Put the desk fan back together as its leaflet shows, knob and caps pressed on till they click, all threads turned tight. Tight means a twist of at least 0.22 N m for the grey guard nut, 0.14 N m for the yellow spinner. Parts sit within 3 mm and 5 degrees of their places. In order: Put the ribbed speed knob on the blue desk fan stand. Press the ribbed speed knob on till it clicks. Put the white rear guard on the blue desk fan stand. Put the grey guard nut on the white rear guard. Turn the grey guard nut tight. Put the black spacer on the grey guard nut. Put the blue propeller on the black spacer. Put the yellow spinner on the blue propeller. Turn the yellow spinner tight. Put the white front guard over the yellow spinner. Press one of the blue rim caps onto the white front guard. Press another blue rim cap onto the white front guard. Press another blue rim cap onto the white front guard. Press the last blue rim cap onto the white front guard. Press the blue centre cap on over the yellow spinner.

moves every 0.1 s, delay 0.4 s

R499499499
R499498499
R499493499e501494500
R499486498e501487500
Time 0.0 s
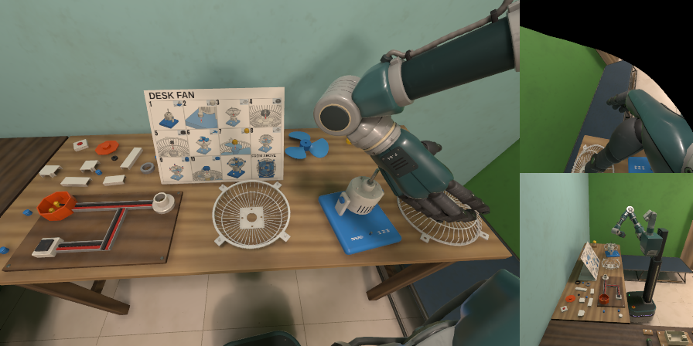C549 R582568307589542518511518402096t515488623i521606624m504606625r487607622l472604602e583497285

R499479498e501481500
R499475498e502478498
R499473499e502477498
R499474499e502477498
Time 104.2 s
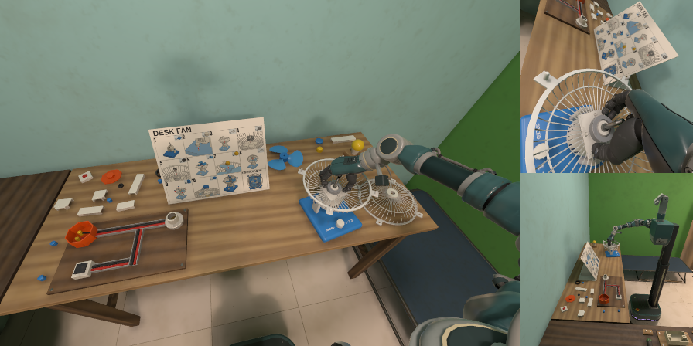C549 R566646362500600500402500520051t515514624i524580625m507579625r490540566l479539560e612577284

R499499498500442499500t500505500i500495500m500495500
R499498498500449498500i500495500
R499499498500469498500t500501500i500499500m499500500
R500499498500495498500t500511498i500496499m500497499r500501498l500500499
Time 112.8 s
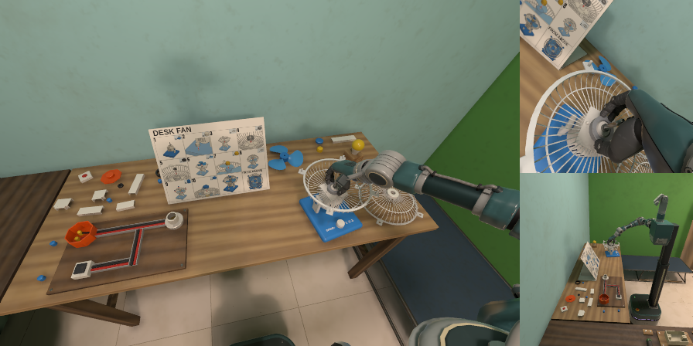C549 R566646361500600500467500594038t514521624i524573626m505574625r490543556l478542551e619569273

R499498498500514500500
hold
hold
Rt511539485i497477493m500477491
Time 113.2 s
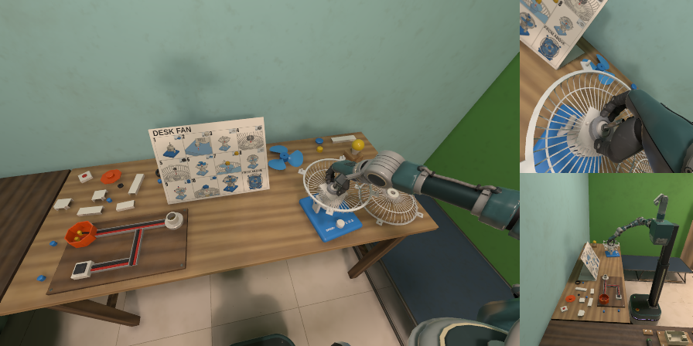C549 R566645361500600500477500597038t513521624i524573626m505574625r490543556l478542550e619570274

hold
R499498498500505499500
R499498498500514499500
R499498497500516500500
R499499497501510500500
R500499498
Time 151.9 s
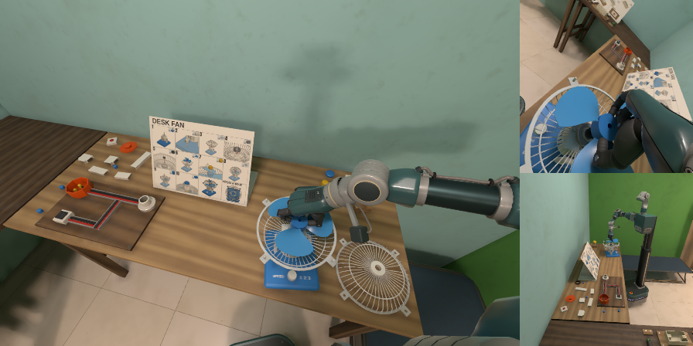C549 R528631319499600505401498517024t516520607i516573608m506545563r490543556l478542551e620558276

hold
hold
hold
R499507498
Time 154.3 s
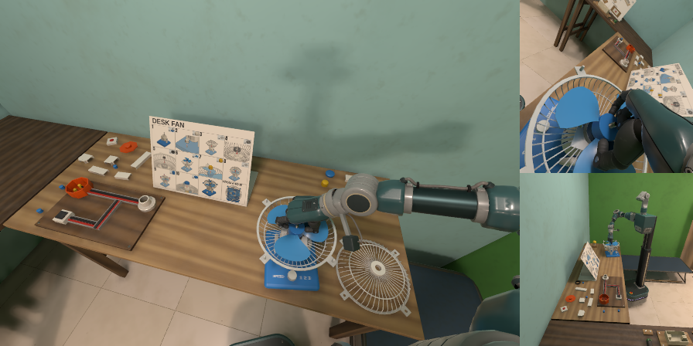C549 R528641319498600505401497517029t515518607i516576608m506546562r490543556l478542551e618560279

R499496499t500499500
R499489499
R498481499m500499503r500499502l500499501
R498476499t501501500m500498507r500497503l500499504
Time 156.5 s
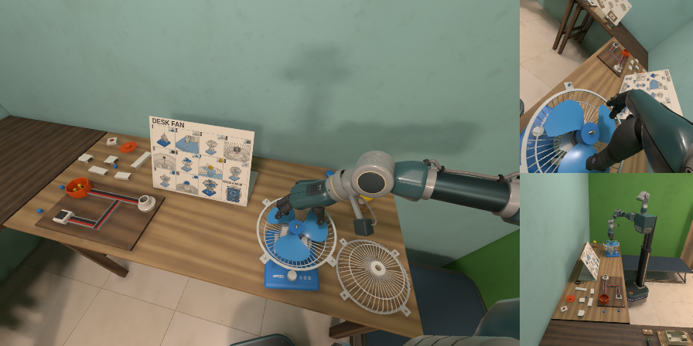C549 R528625319498600505401497517096t516489624i522604625m506600625r490540566l478539560e620558274

R515498519501500500500t500512501i500489500m500489500
R523498531504500500500t500512500i500491499m500488500
R528500538508500499500t500511500i500490500m500487501
R530502542512501498500t500512500i500488500m500488500
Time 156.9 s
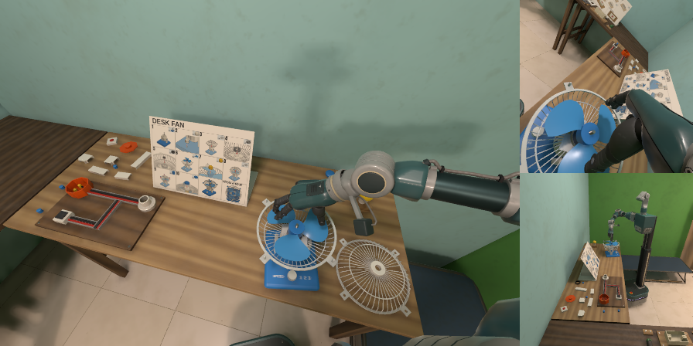C549 R529625321498600505401497517092t515493624i524600626m506599625r490540566l478539560e620558274

R530504544515501498500t500512500i500488500m500488500
R530507545516500497500t500510500i500490500m500495500
R530510545514500496500t500503500i500495500m500495500e498499508
R529513545509501496500t500502500e495498517
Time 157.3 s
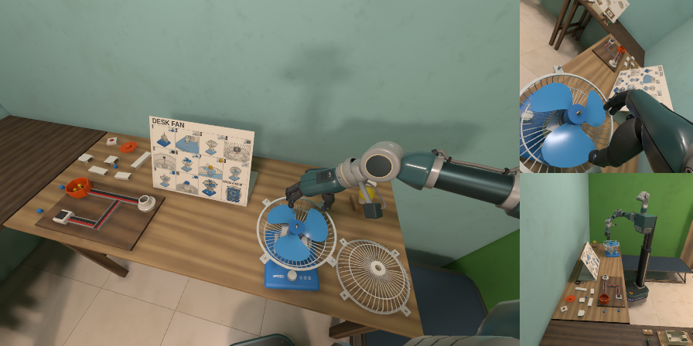C549 R539625336499599514401496517061t515508625i523585626m506583626r490540566l478539560e621558272

R528515545505502497500i500499500
R527519545503505499500t500508499i500495499m500496499r500500499l501500498
R526523543502510501500t500501500i500499500m500499500r500500501l501500500
R526526541500518504500i500501500m500501500r500500501
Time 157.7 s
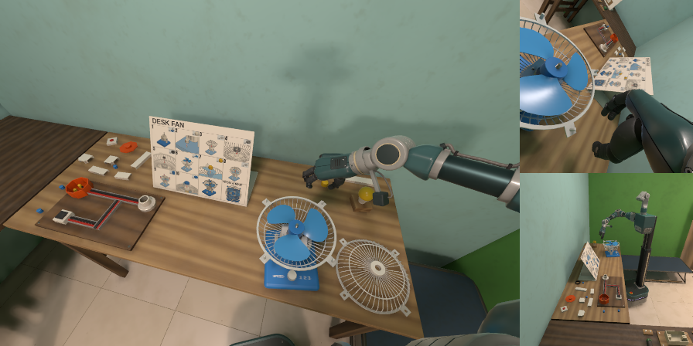C549 R552629356503595532401497516045t515516625i523576625m506576625r490540566l478539560e619558275

R524529539497524507500l500500501
R521530536493527508500t500499500
R518532533488528509500e477513531
R516534529485528508500
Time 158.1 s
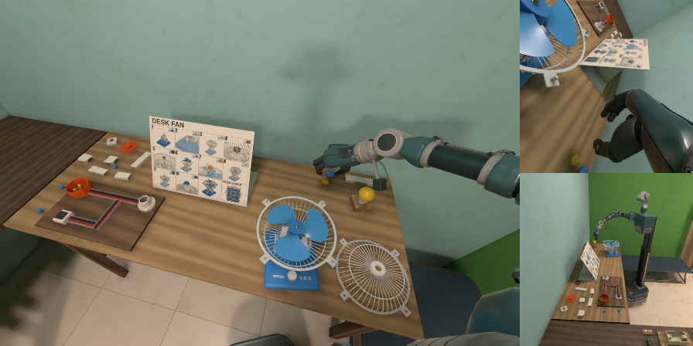C549 R561636372505594533403496526039t515520624i523574625m506574625r490540566l479539559e615561284

R514536526485527507500
R511537521487524505500
R508536517490521503500
R505529511494515501500
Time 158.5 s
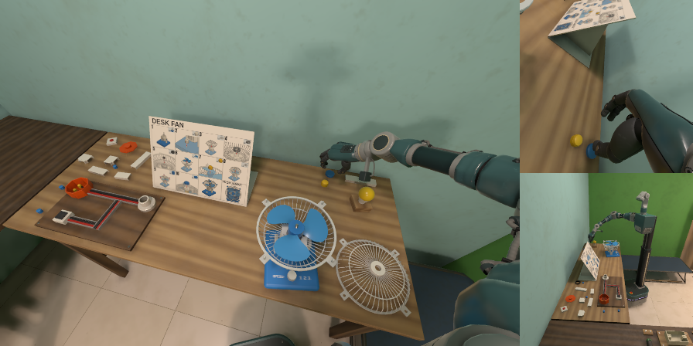C549 R570649386504598519420491560042t515518624i523575625m506575625r490540566l479539560e606566296

R503522506498509501500
R501511501500504500500
hold
hold
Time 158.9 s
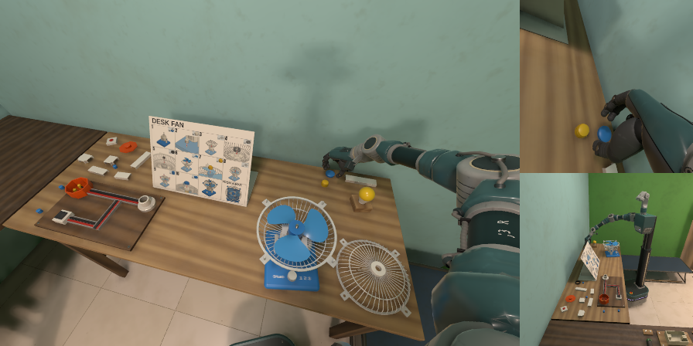C549 R575664394500600501443499582042t515518624i523575625m506575625r490540566l479539560e595575305

hold
hold
hold
hold
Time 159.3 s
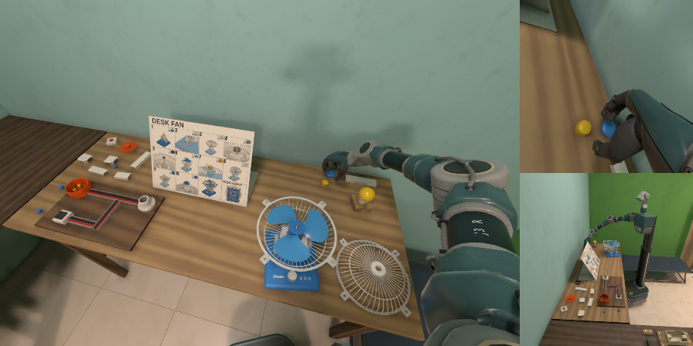C549 R575668396500600500448500585042t515518624i523575625m506575625r490540566l479539560e593577306

R498498499
hold
hold
R499498498
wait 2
R491509492
R484519487
R485525487
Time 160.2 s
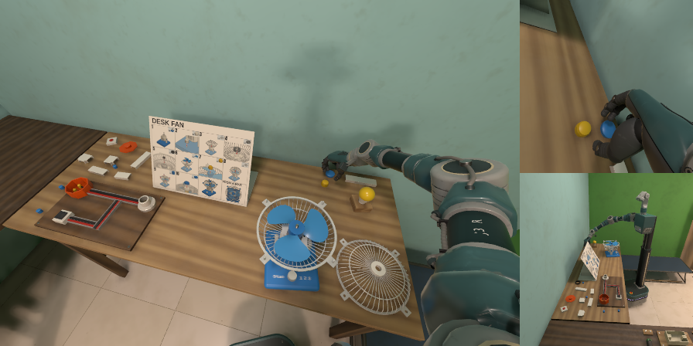C549 R575668396500600500448500585042t515518624i523575625m506575625r490540566l479539560e593577306

R493523493
R498519498
R500514498
R499506499
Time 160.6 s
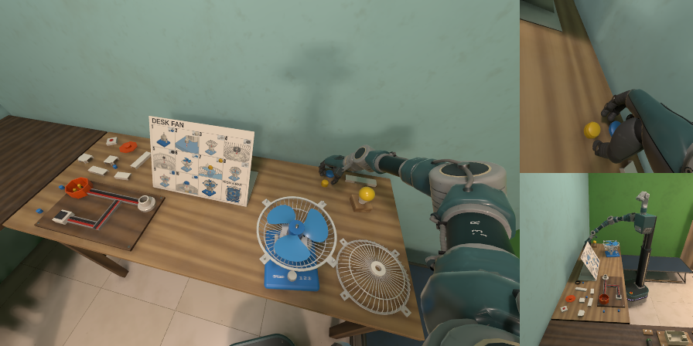C549 R571675393500600500448500585042t515518624i523575625m506575625r490540566l479539560e592580306

hold
R499503498
hold
Rt500501500
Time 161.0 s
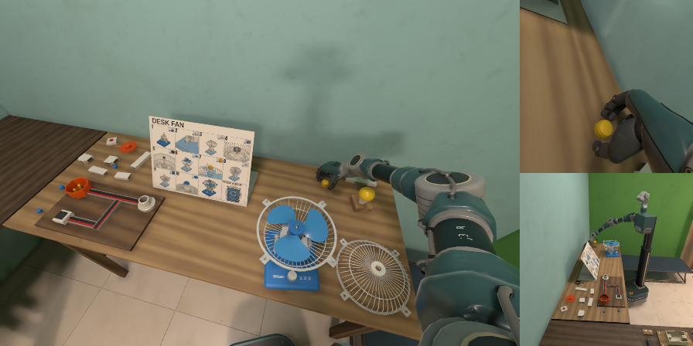C549 R571680393500600500448500585043t515518624i523575625m506575625r490540566l479539560e590585306

R499502497t500505500i500496500m500495500
R499500497
R499499497i500496500
R498497497t500507499m500498499
R498496498t502521495i499491498m500491497r500500497l500500498
Rt503531490i499485496m500486495
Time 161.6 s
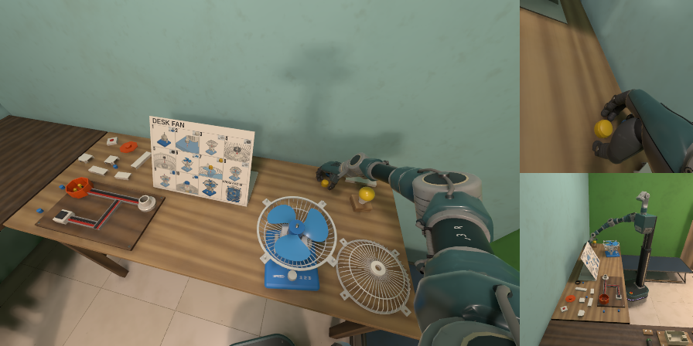C549 R571680393500600500448500585040t515518624i523574625m506573625r490540566l479539560e590585306

R499497498t502520494i499489498m500489497r500500497l501500497
Rt500510497i499495499m500492498r500500497
Rt501518495i499491498m499488496r500500497l501501497
Rt502525490i499488496m499484494r500500497
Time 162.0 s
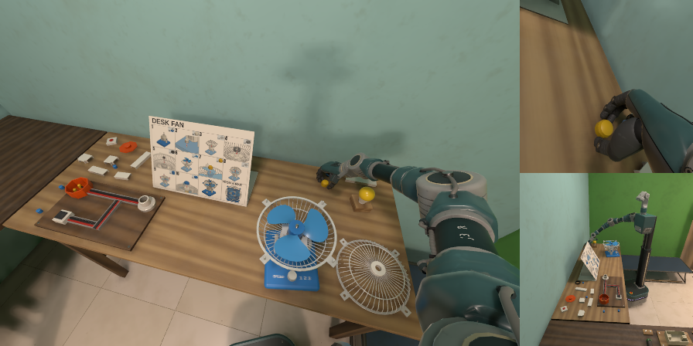C549 R571680392500600500448500585023t516529623i523567624m506568624r490540565l479539559e590584305

Rm499485494r500500497l500500498
Rt502526490i498487496m500484494r500501497l500500498
Rt501524492i498488497l500500498
Rt501523492i498489497m500485495r500501498l500501498
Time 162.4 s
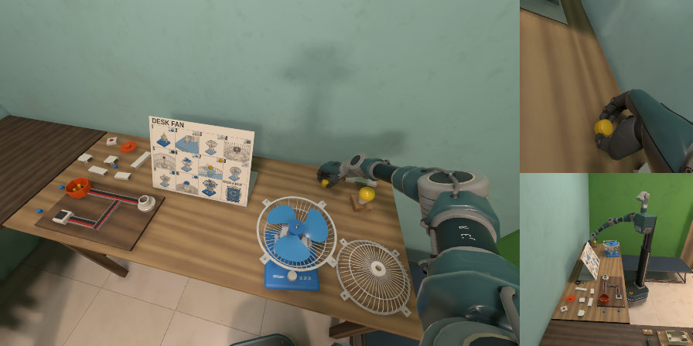C549 R571679392500600500448500585022t516530623i523566625m506567624r490540561l479540555e590584305

Rt501521493i499491497m500487495
Rt500516495i499494498m500490496r500501499l500501499
R499495498t500513496i499495499m500492497l500501499
R499490498t500512497i499496499r499501499
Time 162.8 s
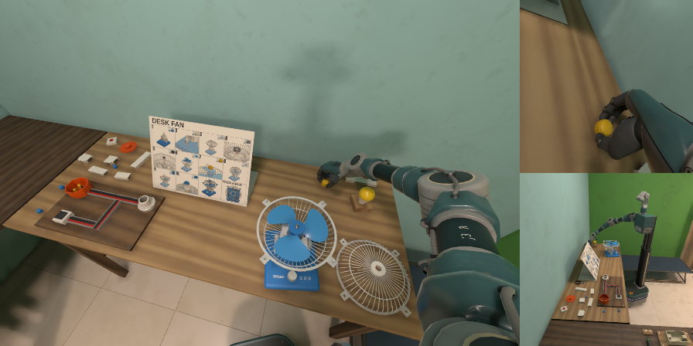C549 R571679392500600500448500585021t516529623i524565625m506566625r490541558l479540553e590584305

R497480498501498500500t500511497r499501499
R495473497503493499500t500513497i499495499
R495471496510486497500t500515496m500491497
R494474495516479494500t500517495i499494498m500490496r500501500
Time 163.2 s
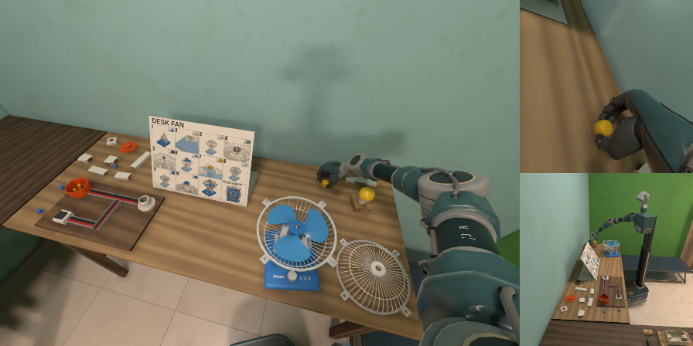C549 R571678392500600500448500585022t516529623i524565625m506566625r490542557l478541551e591583305

R494477493520476492500t500516495i499494498
R494479494521476490500m500490497
R494481493521476488500
R492481494520476487500
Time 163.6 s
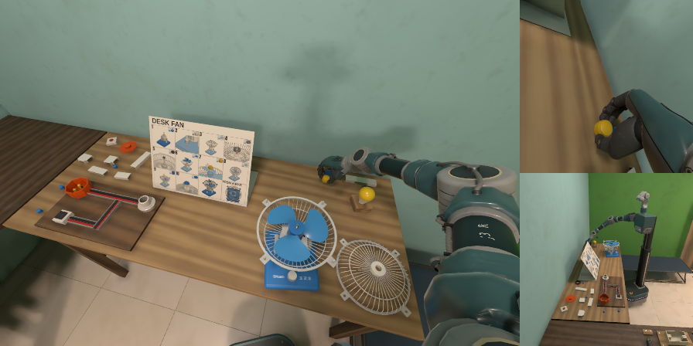C549 R570669392502600509437494577022t516529624i523565625m506566625r490542556l478542551e599578300

R491479493517475485500
R488474493513476485500t501515496i499495499
R481464492507481490500
R475456490502487496500
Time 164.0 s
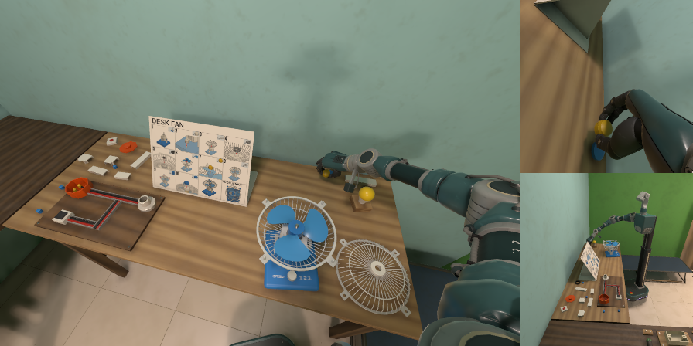C549 R567660391508590543411487544022t515529624i523565625m506566625r490543556l478542551e606579292

R472456488499493500500t501514496e507477497
R473462488499497502500t500513496i499495499m500491496e505479499
R478471491t500512497i499496499
R484480493
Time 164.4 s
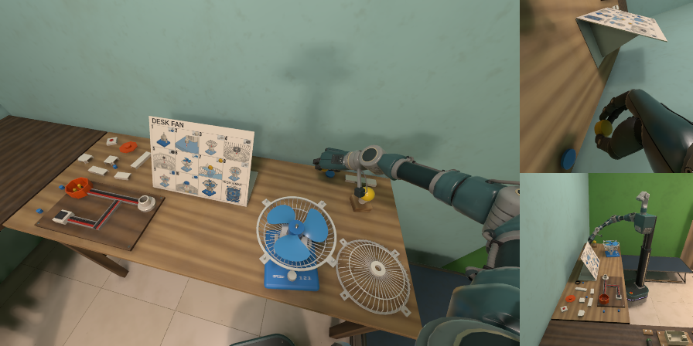C549 R562649389508582556402497519022t516529624i523565625m506567625r490543556l478542551e609574289

R491489496
hold
Rt501514496i500496499
R499499498
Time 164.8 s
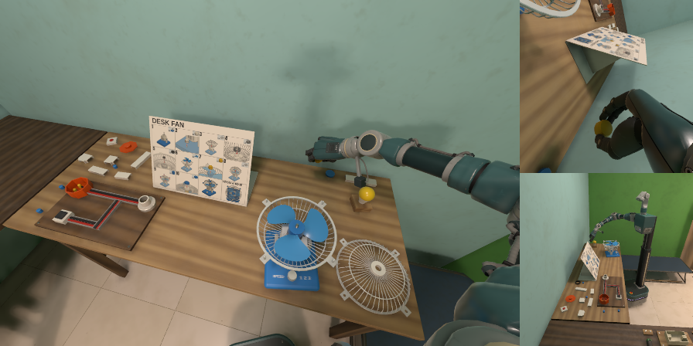C549 R553634386505583556401496515023t516528624i523565625m506566625r490543556l478542551e611567289

hold
B499502496
B495506485
B490512469
B485519452
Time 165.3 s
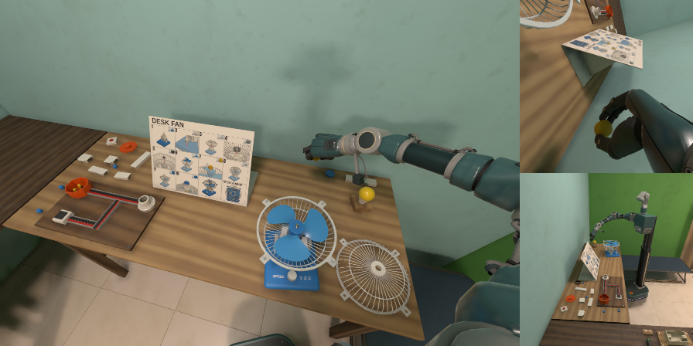C549 R552633385505583556401496515023t516528624i524565625m507566625r490543556l478542551e611566289

B481525439
B479529430
B478530426
B478530426
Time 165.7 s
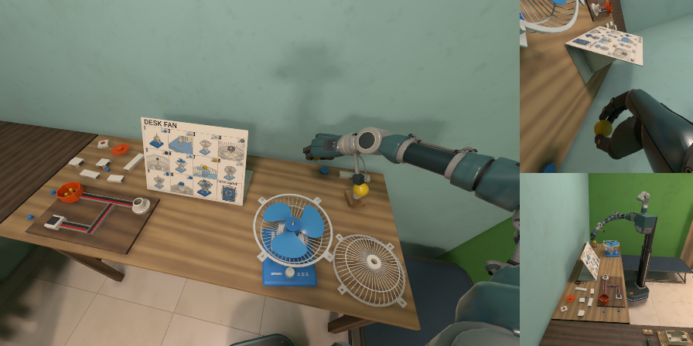C549 R551633384505583555401496515023t516528624i524565625m507566625r490543556l478542551e611566288

B479528431
B482525440
B485519452
B490513467
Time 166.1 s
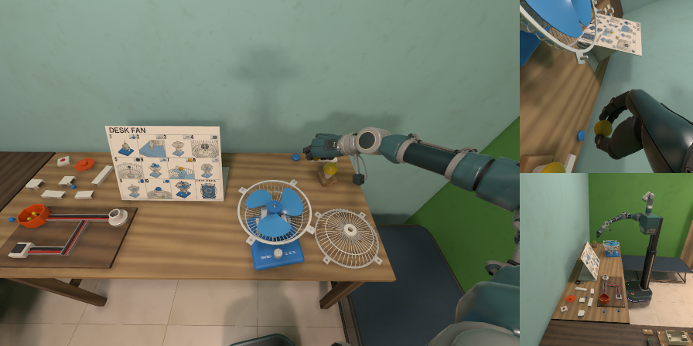C549 R551633385505583556401496515023t516528624i524565625m507566625r490543556l478542551e611566289

B495506484
hold
hold
hold
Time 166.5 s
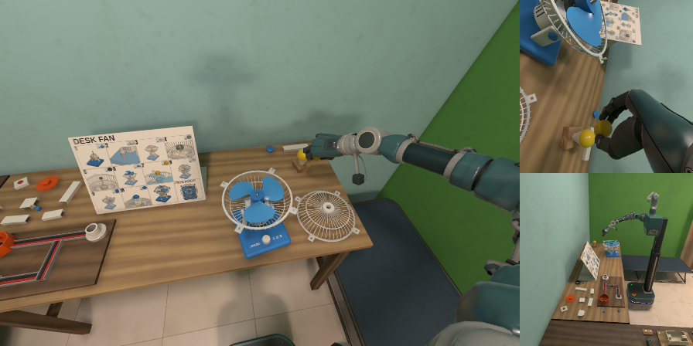C549 R552633386505583556401496515023t516528624i524565625m507566625r490543556l478542551e612566290

hold
hold
hold
R499499499
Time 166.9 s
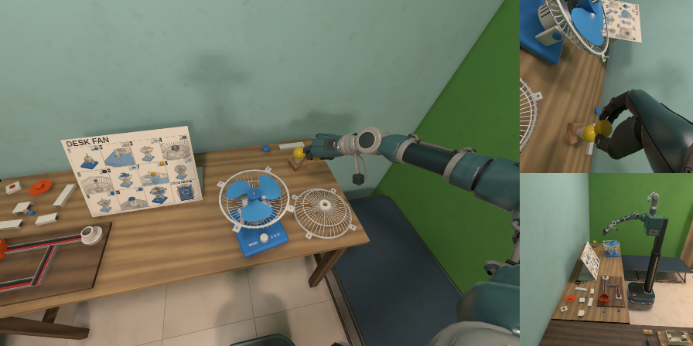C549 R552633385504583555401496515023t516528624i524565625m507566625r490543556l478542551e611566289

hold
hold
hold
R489496490500498499500
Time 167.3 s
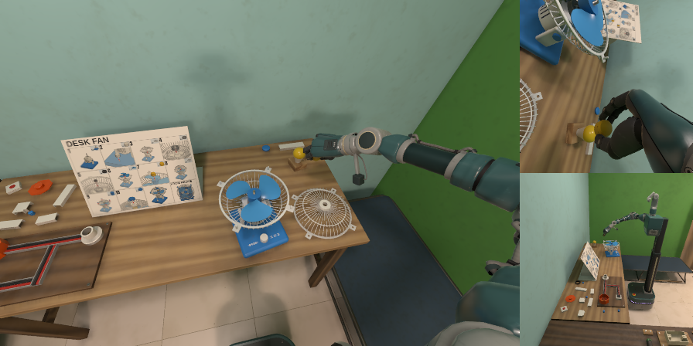C549 R552633385505583556401496515023t516528624i524565625m507566625r490543556l478542551e611566289

R478493481500494496500
R468489474499485492500
R464488472498477487500
R464488474497471486500
R466489476497469486500e487494518
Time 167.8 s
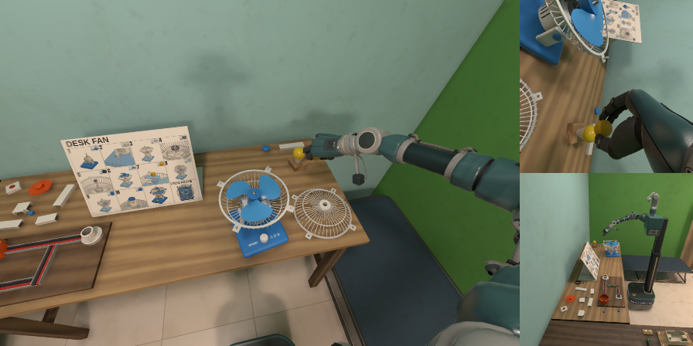C549 R548632382504583556401498511023t516528624i524565625m507566625r490543556l478542551e612565289

R469490478497468487500e484493521
R470491479498468487500
R472492479498469486500
R471492480497469486500
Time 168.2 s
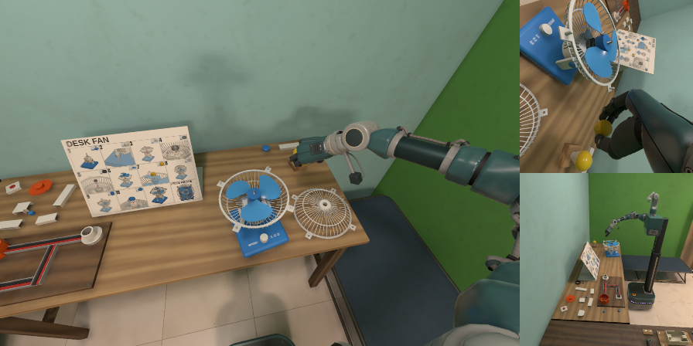C549 R536628373501584554403514480023t516528624i524565625m507566625r490543556l478542551e608563294

R472492482494470486500
R473494484489471487500
R474495486485473487500
R474496486482474488500e449493533
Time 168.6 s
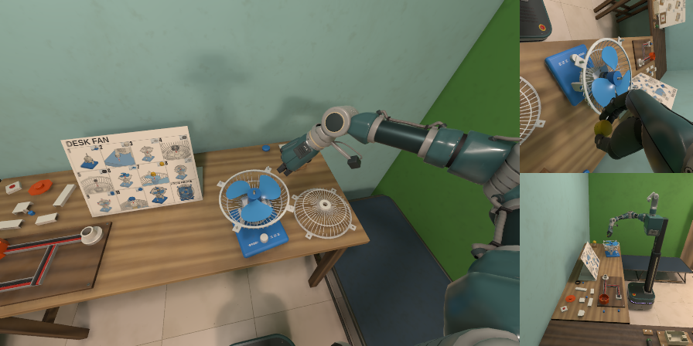C549 R525625364493586551425529441023t516528624i524565625m507566625r490543556l478542551e600561303

R473497486480474489500
R473498486480475490500
R472501485483476492500
R472504484486479493500
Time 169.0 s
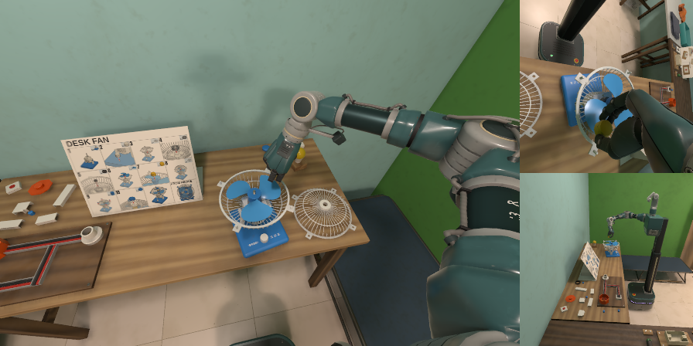C549 R513622357492595530465525410023t516528624i524565625m507566625r490543556l478542551e583559315

R476506485491484496500
R481508488496489498500
R490505493500494499500
hold
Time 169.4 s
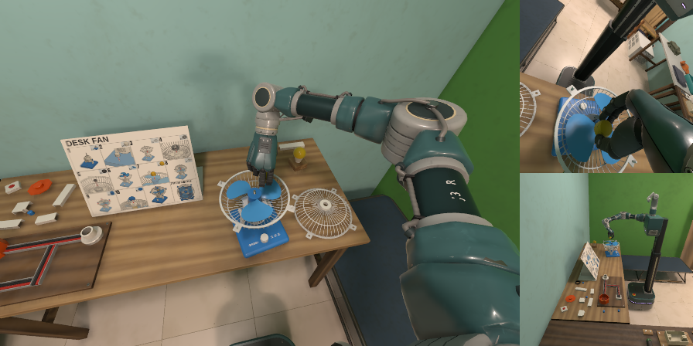C549 R504622351497600506497506400023t516528624i524565625m507566625r490543556l478542551e562560324

hold
R499500499500500500500
R499500499
hold
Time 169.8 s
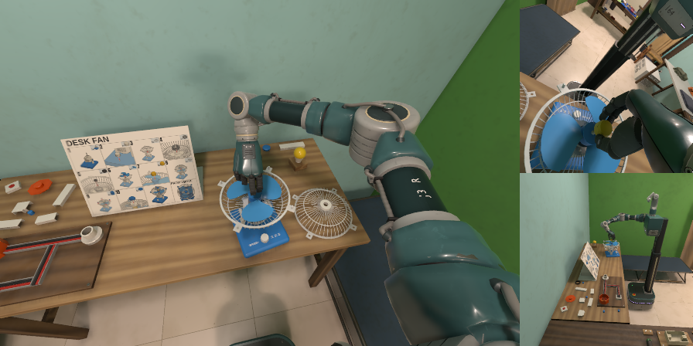C549 R498624347500600500511500401023t516528624i524565625m507566625r490543556l478542551e556562325

R500502499
R501507501
R501509501e497502500
hold
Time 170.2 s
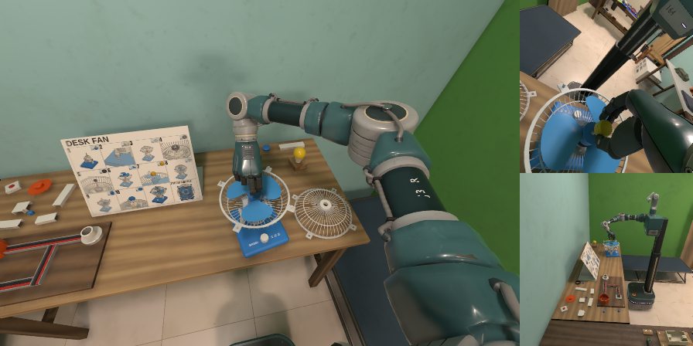C549 R498625347500600500511500401023t516528624i524565625m507566625r490543556l478542551e555562325

hold
hold
hold
hold
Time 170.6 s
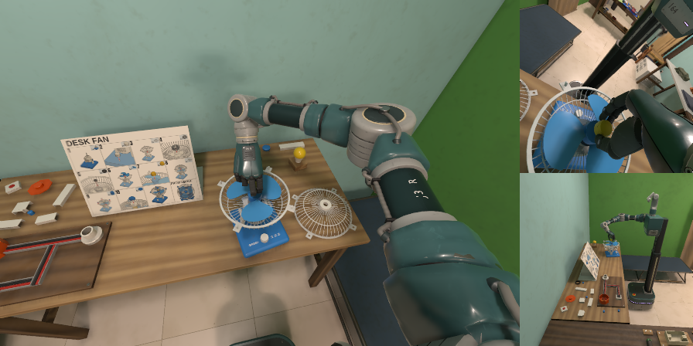C549 R499628348500600500511500401023t516528624i524565625m507566625r490543556l478542551e555563325

hold
R499500499
R500500499
hold
R500500499
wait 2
R499500498
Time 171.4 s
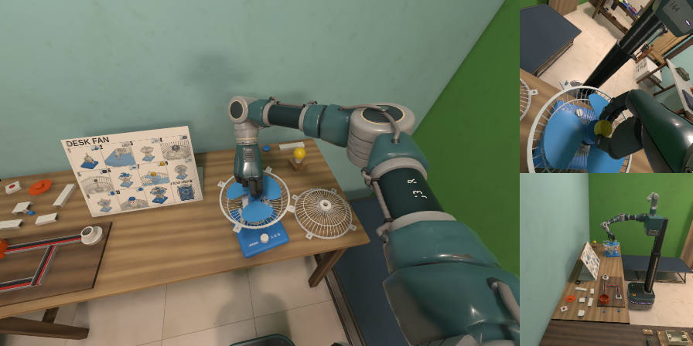C549 R499628348500600500511500401023t516528624i524565625m507566625r490543556l478542551e555563325

R499502498
R498503498
R498504497
R498504497
R499504498
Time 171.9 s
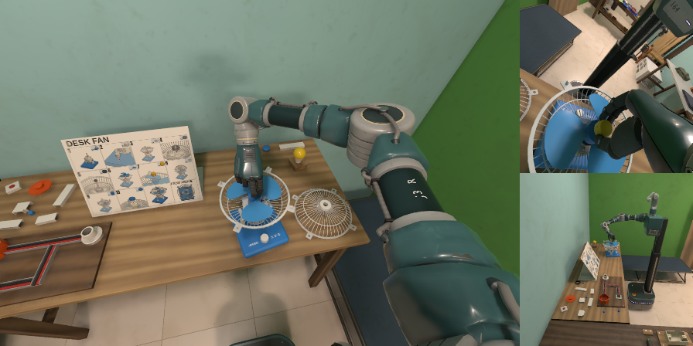C549 R499628348500600500511500401023t516528624i524565625m507566625r490543556l478542551e555563325

hold
hold
hold
R499501498
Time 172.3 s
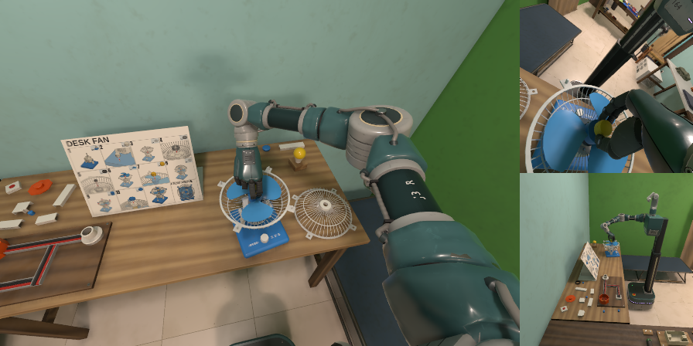C549 R498630348500600500511500401023t516528624i524565625m507566625r490543556l478542551e554564325

R498502498500504500500
R498502498500521500500
R499500498500539501500e528503495
R499500498500550501500
R499499499500552500500
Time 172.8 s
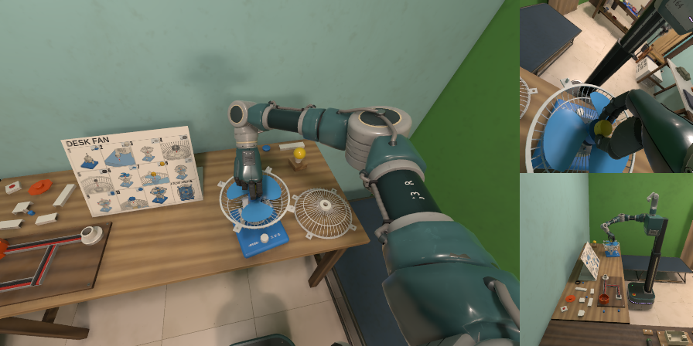C549 R498631347500600500509500400023t516528624i524565625m507566625r490543556l478542551e555565325

R499499499499552500500e545500484
R499499500500552501500m499490496
R499499500500553501500e543492480
R499499500500552501500
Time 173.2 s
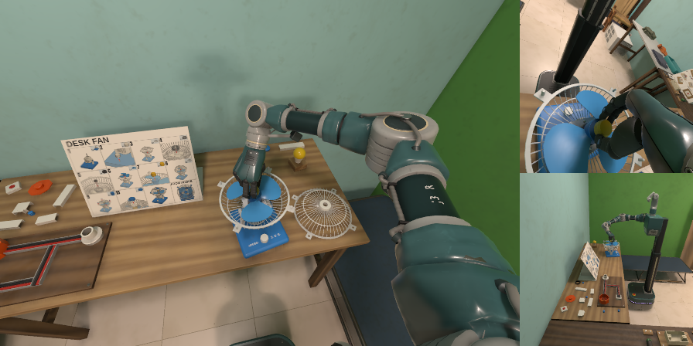C549 R498631347500600500450500414022t516528624i524565625m507566624r490543556l478542551e569566321

R499499500500547501500
R499498500500543501500e520478489
R498498500500534501500
R498498500500518501500
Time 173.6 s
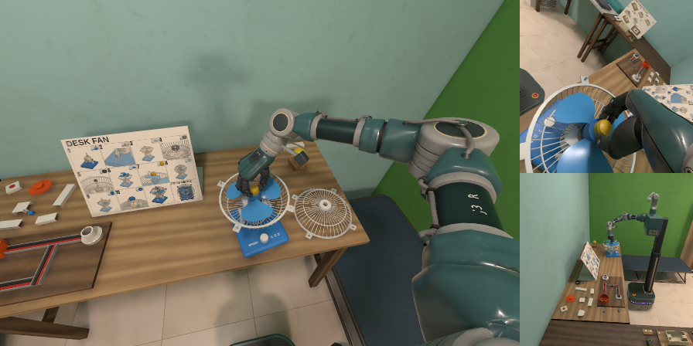C549 R498631348500600500403500477022t517528624i524565625m506566624r490543556l478542551e585563315

Rt499515496
R499498500500501500500
hold
hold
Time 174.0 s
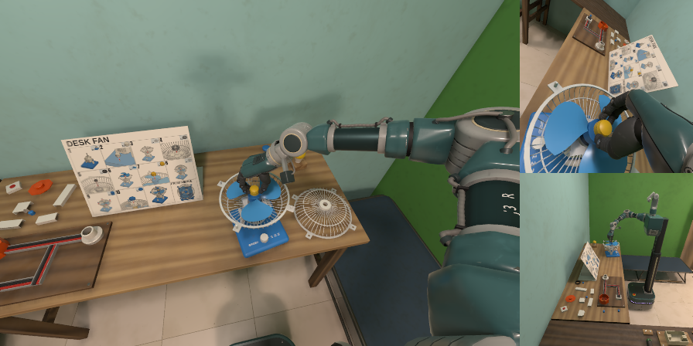C549 R498631348500600500401500515022t517528624i524565625m506565624r490543556l478542551e591556311

R499499499501511499500
R499500498500523499500t499514496i499497499m500492497
R499500497499529500500e504496497
R499501497499530500500e507511496
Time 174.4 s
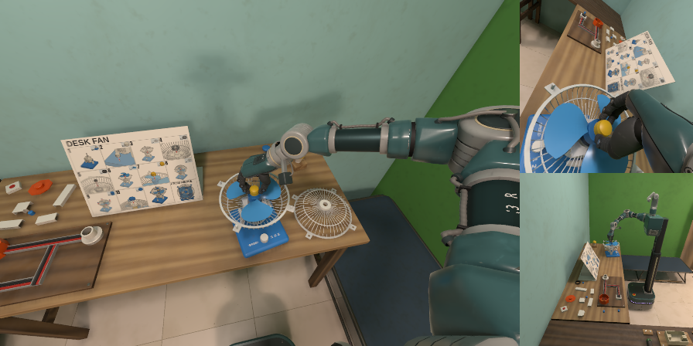C549 R498631347499600499401500516022t516528624i524565625m506565624r490543556l478542551e591556311

R500501497499532500500
R499501497500534499500
R499501498500539499500t502513496i499496499m500489496
R499502498499546499500e484516511
